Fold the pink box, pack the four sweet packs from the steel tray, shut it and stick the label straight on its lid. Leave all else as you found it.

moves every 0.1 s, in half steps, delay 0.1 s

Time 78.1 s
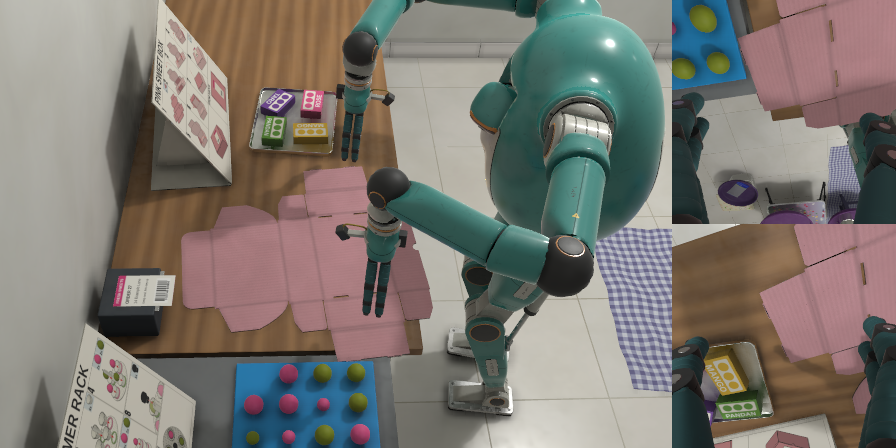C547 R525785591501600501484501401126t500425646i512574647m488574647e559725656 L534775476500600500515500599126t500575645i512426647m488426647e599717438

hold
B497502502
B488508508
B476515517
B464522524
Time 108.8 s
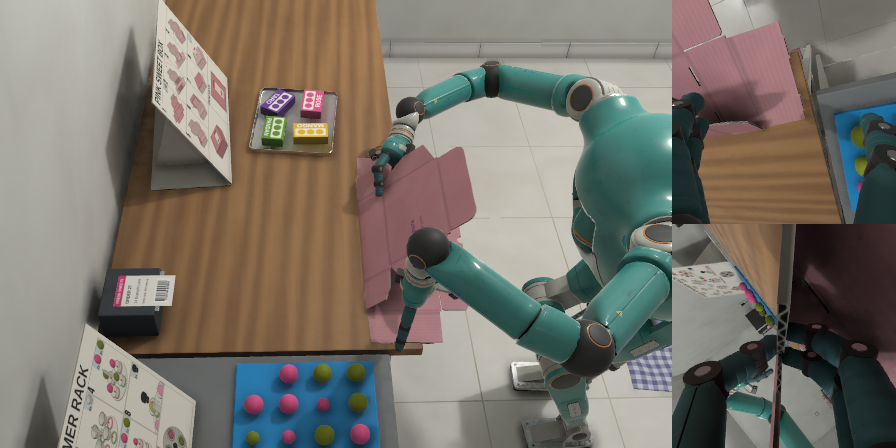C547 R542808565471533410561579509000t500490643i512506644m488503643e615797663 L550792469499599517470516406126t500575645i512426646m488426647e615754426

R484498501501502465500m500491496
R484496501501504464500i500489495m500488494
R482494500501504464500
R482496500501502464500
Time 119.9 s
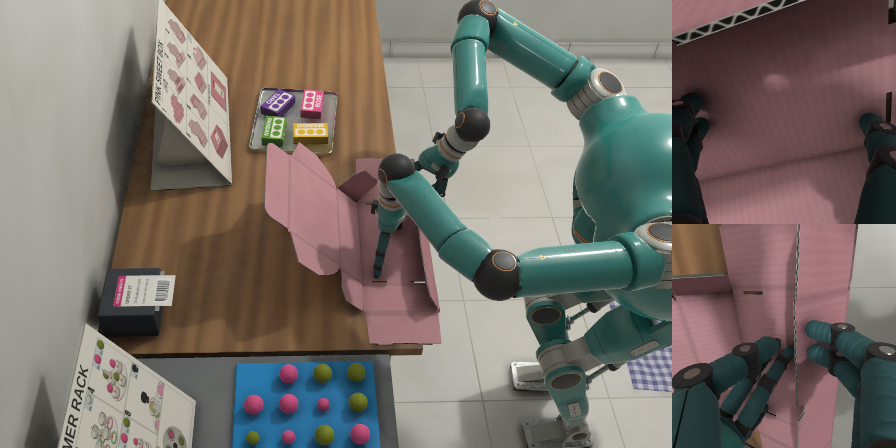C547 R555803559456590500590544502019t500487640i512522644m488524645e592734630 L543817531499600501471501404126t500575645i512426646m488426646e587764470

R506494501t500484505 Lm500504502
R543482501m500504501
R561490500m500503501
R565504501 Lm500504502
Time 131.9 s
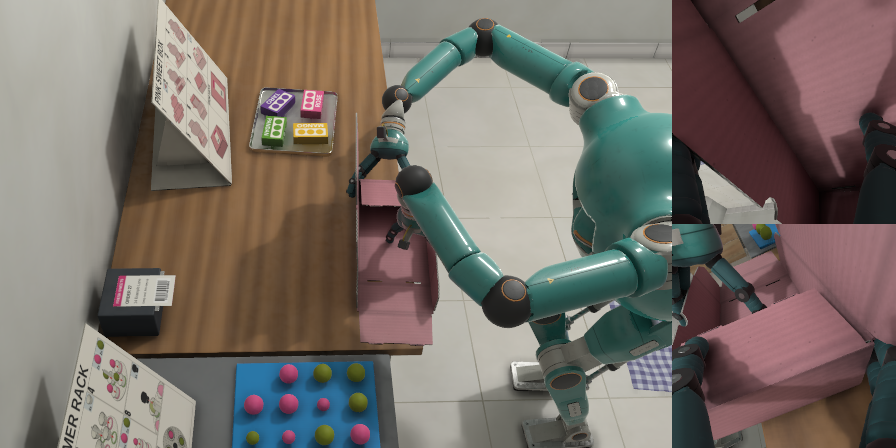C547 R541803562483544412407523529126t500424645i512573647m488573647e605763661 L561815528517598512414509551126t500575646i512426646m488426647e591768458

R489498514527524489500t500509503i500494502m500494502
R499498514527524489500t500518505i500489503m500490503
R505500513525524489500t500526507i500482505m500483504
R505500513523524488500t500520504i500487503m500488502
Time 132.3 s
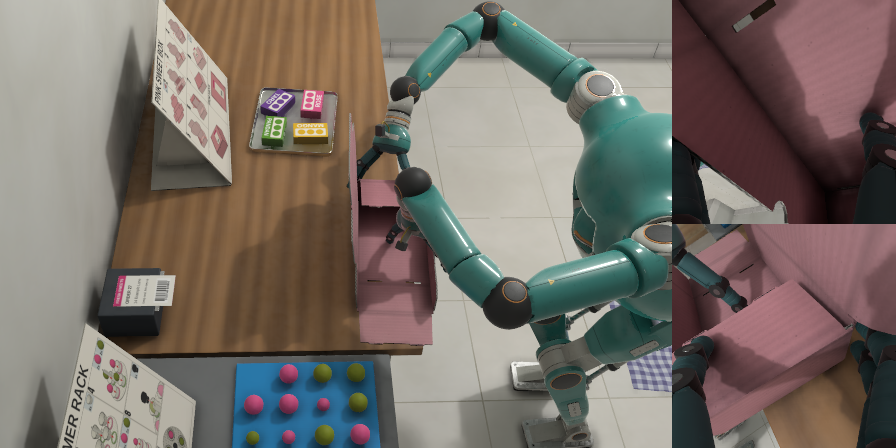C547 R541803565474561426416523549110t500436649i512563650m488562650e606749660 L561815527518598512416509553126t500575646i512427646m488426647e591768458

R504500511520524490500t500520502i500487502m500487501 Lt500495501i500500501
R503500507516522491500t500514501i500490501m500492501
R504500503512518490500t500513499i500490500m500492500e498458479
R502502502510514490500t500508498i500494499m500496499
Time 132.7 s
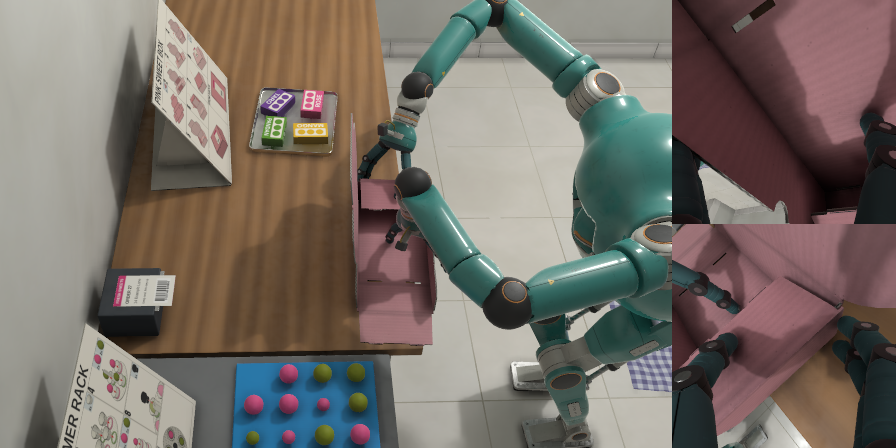C547 R542802566468572438427523564082t500451651i512551652m488550652e607739656 L561815527518598512416509553126t500576645i512425646m488426647e591768458

R500504500510512490500t500509497i500494498m500495498
R500504500508512489500t500511496i500492497m500493497 Li500502501
R500502498506512491500t500482495i500513496m500514496
R500502498506512491500t500480495i500513497m500513497 Li500503501
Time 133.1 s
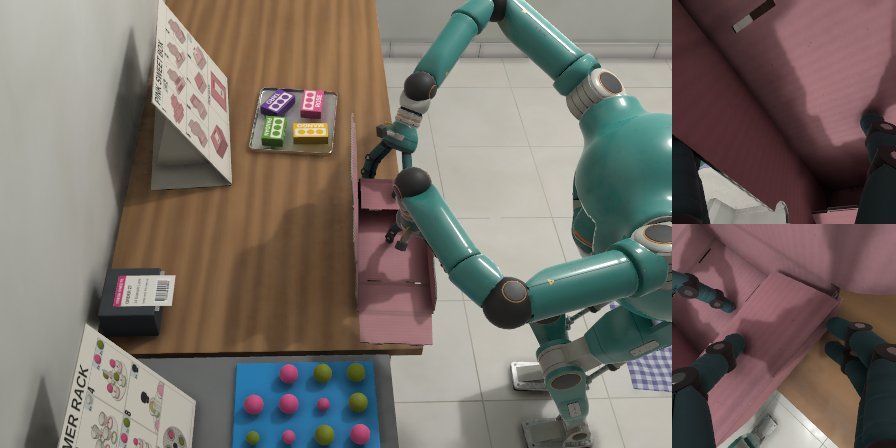C547 R542802566468577445435524572071t500456647i512545649m488545649e606734653 L561815527518598512416509553126t500576645i512425647m488426647e591768458

R500502498506510491500t500476496
R501500496506510493500t500489497i500502499m500502499 Lt500494503
R501502496506512493500t500496498
R501502496508512491500t500508501i500496500m500496500
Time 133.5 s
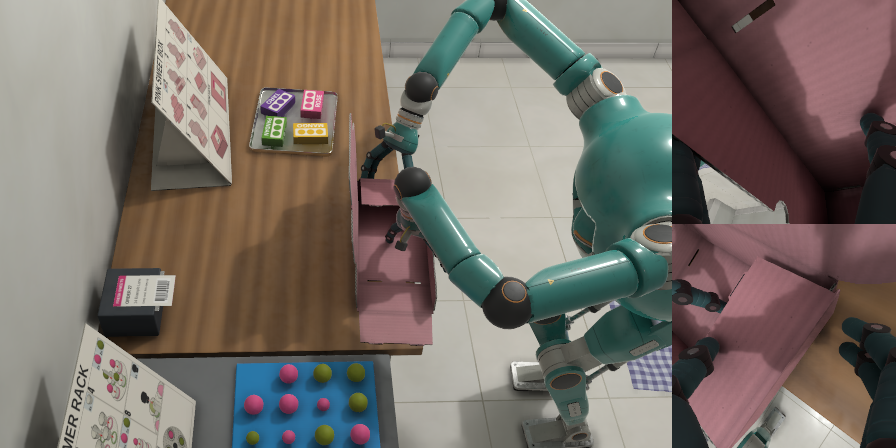C547 R543803566469582451443525578104t500435643i512556647m488556647e605731650 L561815527518598512416509553126t500575645i512426647m488426647e591768458

R500502498506512491500t500512502i500499500m500500499
R500502498504514493500t500518503i500496500m500496500
R500504498504516493500t500523502i500490501m500490501 Li500501500
R501506496502516490500t500519501i500490501
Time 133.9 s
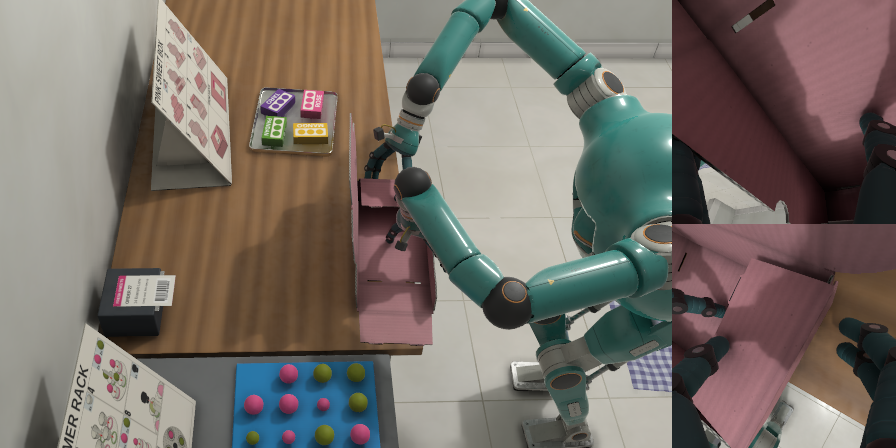C547 R544803565470585457453526585085t500450646i512551647m488552647e604728646 L561815527518598512416509553126t500575646i512427647m488426647e591768458

R500508498500518490500t500523498i500484500m500484500
R500510498498522491500t500515498i500489499m500489499e495502495
R500512498496524491500t500518496i500486498m500487498
R500514498494526491500t500495500i500501499m500500499
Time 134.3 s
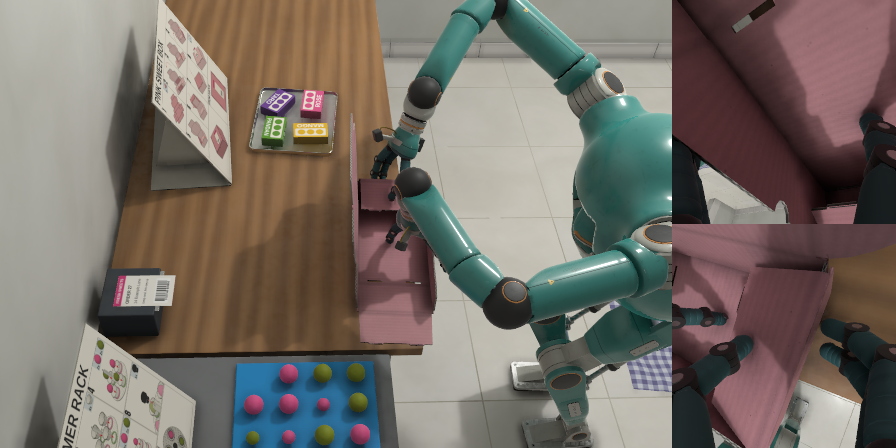C547 R544804565470587460469531590052t500467645i512536647m488536647e603728645 L561815527518598512416509553126t500575646i512427647m488426647e591768458

R498514498492528490500t500488501i500506500m500505500
R498514498492528490500t500488501i500505500m500505500 Lt500495502
R499516496492526488500t500492501e493508496 Li500499500
R499514496496522491500t500502500i500498500m500498500e490514498
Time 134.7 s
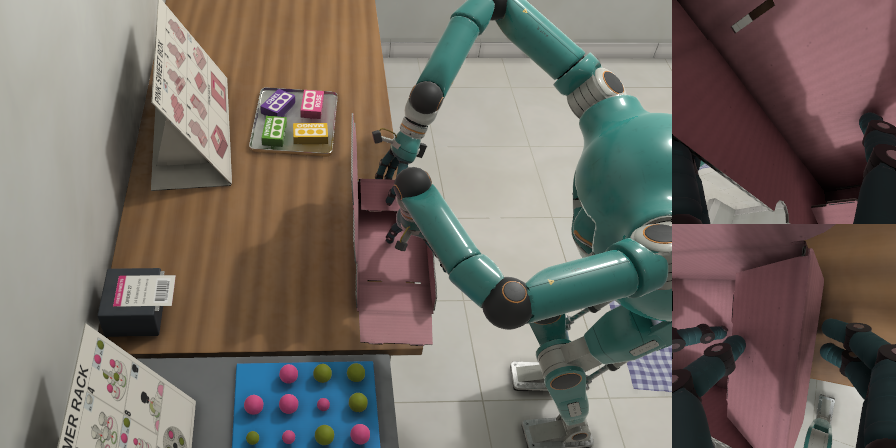C547 R545807564469587461491538592066t500457645i512539646m488539646e602728644 L561815527518598512416509553126t500575646i512427647m488426647e591768458

R498514500502518492500t500509500i500495500m500495500
R498512500506512491500 Li500501500
R496512499510504492500
R494512501514500493500t500507500i500497500m500496500
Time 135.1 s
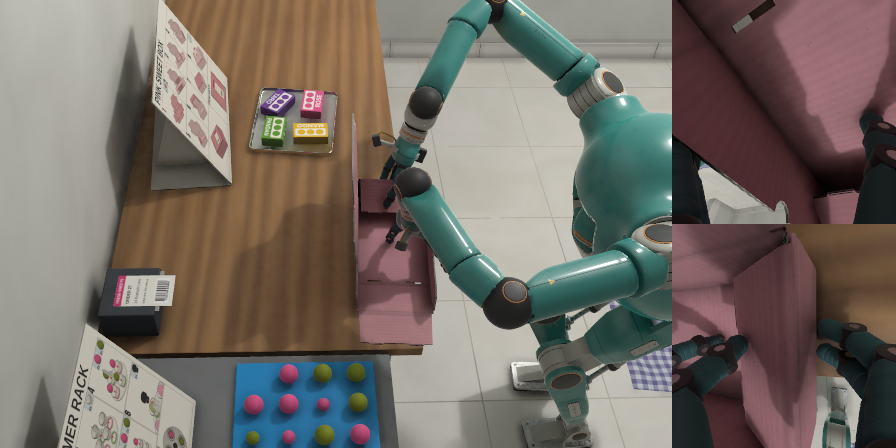C547 R545809564471590467501535594056t500462645i512535646m488535646e599729641 L561815527518598512416509553126t500575646i512426646m488426647e591768458

R495512503516498493500t500507500i500497500m500496500
R498510502516498493500t500506500i500496500m500496500 Lt500496501
R498510502516498493500t500506499i500496499m500496499
R498510502515500495500t500506499i500495499m500496499
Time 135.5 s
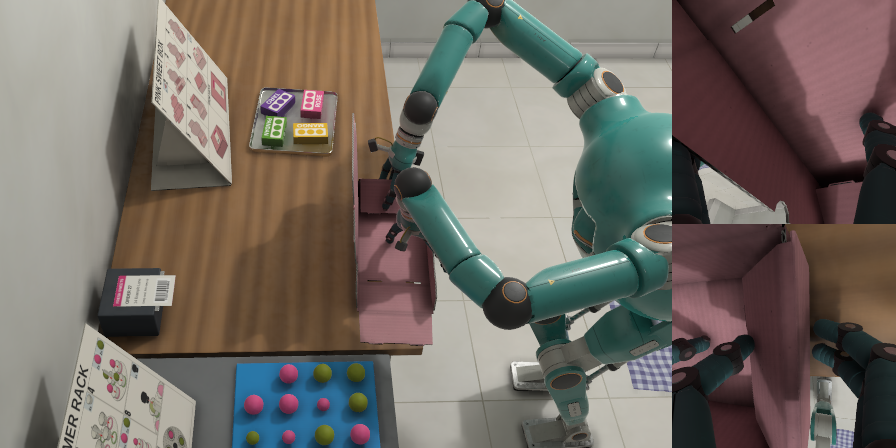C547 R545811564476594477501524597047t500467645i512531646m488531646e597728635 L561816527517598512416508553126t500575645i512426646m488426647e591768458

R500510502515500495500t500506499m500496499 Lt500496502
R500508502515498495500i500497500m500497500
R499508504515498495500t500504499i500497500m500497500
R499508504515500495500t500504500i500497500m500497500 Li500500501
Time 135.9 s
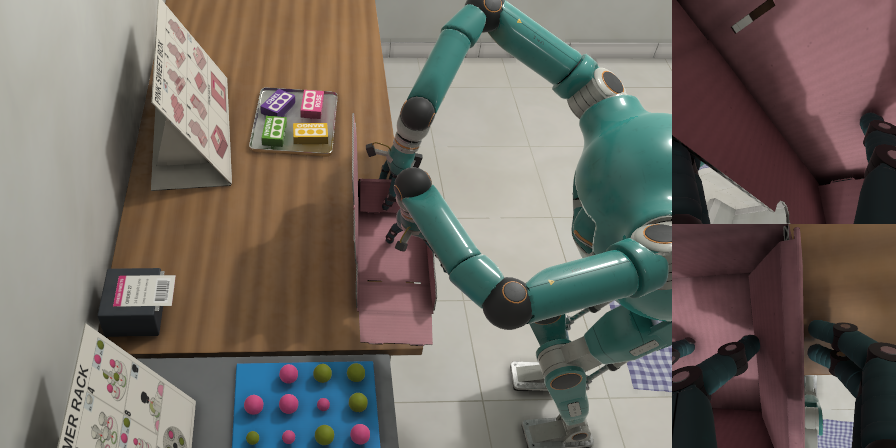C547 R545812565479597488501513599039t500472644i512527646m488527646e595728630 L561815527518598512416509553126t500575645i512426646m488426647e591768458

R499508504513500495500
R500508502513500497500t500504500i500498500m500498500
R500508502515500497500t500504500i500497500m500497500 L500514500
R498506500515500499500t500505499i500496500m500496500 Li500502501
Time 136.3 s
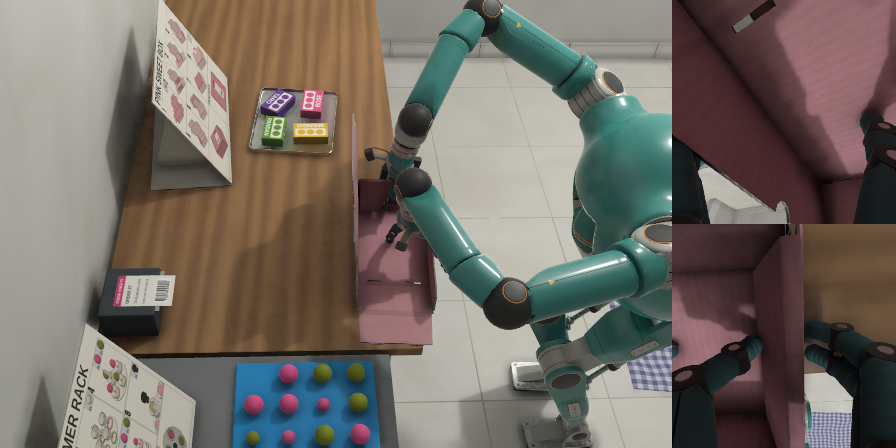C547 R545814566482598498502502600033t500475644i512525646m488525645e593727624 L561815527518598512416509553126t500576645i512424646m488426647e591768458

R500506500513500498500t500506499i500496500m500496500 Li500503501
R500506502510502500500t500506499i500495500m500495500
Rt500507498i500495499m500495499 Li500503501
R497504504502500498500t500508498i500495499m500495499
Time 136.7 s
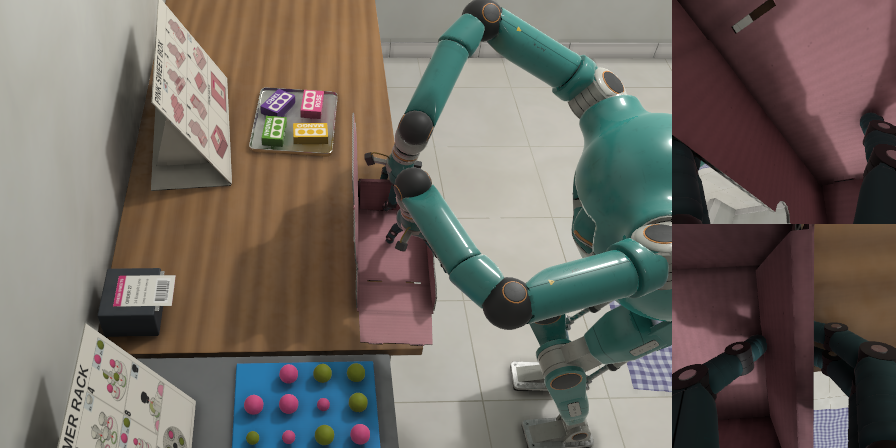C547 R545814566482598505502495600025t500478644i512520645m488520645e592726620 L561816527518598512416509553126t500576645i512426647m488426647e591768458

R499504506t500509498i500495499m500495499
R498504508498500500500t500510498i500495499m500495499 Li500502500
R498502510488498500500t500511497i500495499m500495499e509498526
R498502512480498500500t500512496i500494498m500495498
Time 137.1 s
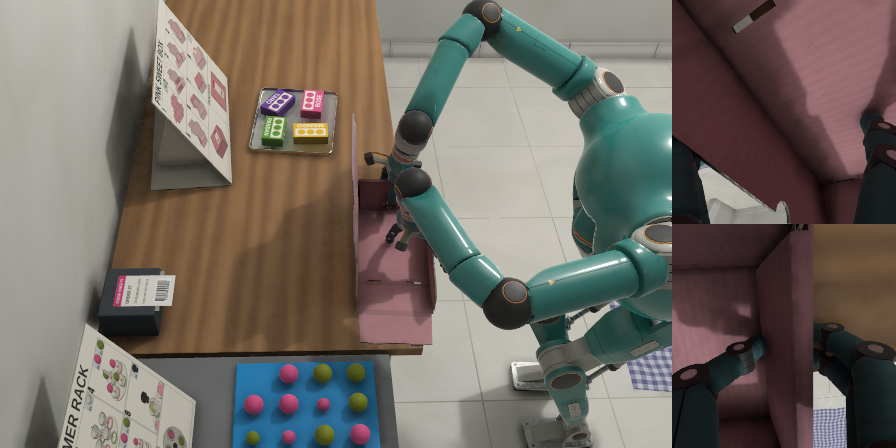C547 R545814566483598501501499600023t500478645i512518645m488518645e593726622 L561816527518598512416508554126t500576645i512427647m488426647e591768458

R498502512478498500500t500513495m500494498
R498502510478498500500t500516495i500493498m500493498 Li500499500
R498500510477498501500t500517494
R498500508479498502500t500518494
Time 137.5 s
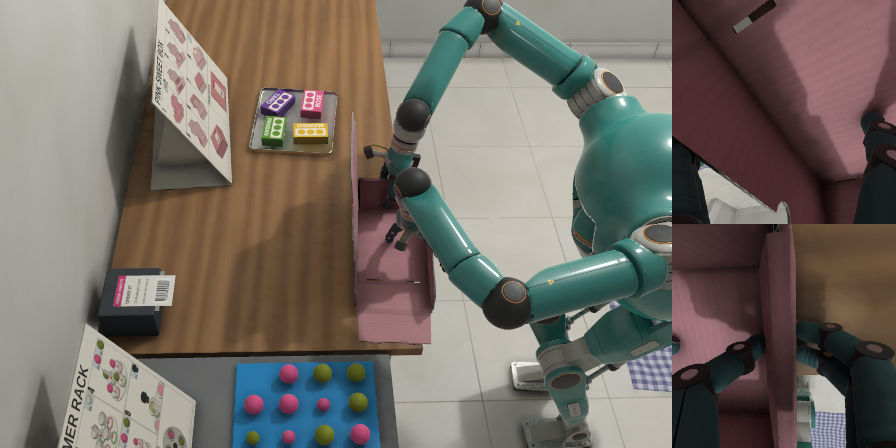C547 R545814567482597485500516599021t500478645i512516644m488516644e595729632 L561816527518598512416508554126t500576645i512427647m488426647e591768458

R499500506t500519493i500493499m500493499
Rt500520492i500493498m500492498
Rt500521491i500492498m500491498
Rt500521491i500490497m500490497
